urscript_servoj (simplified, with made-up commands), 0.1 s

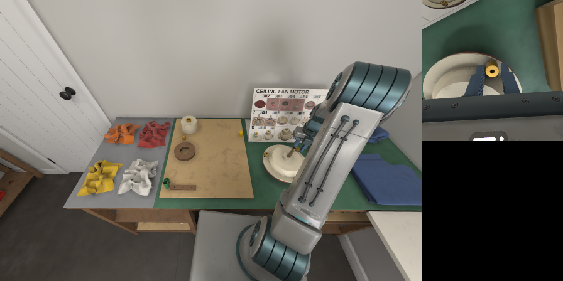R joints 24 36 -4 102 4 42 -16, 520 -233 87, 0 0 -100, -23 -97 0, 26. Torso joints 530. Base. Camera 0 158 717, 64 7 -77, 10 -99 0
servoj([0.4145, 0.6285, -0.0719, 1.7853, 0.0611, 0.7299, -0.2839])
rq_move(194)
set_torso([0.530])
set_base([0.000, 0.000, 0.0000])

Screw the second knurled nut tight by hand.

servoj([0.4146, 0.6271, -0.0723, 1.7845, 0.0613, 0.7320, -0.2851])
rq_move(254)
set_base([0.000, 0.000, -0.0002])
